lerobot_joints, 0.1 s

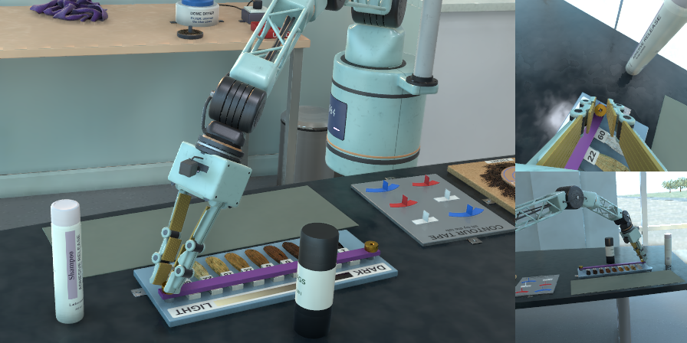R joints -50 72 42 -17 40 32, 864 898 63, 42 21 -88, 48 -88 2, 26. Torso joints 160. Camera 1170 2195 839, -31 -87 -39, -95 32 5
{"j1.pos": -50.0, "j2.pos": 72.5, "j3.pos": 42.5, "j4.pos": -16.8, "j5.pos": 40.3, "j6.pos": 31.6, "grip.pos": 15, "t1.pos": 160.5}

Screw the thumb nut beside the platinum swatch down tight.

{"j1.pos": -51.0, "j2.pos": 73.8, "j3.pos": 39.3, "j4.pos": -20.6, "j5.pos": 44.5, "j6.pos": 43.8, "grip.pos": 9, "t1.pos": 160.6}
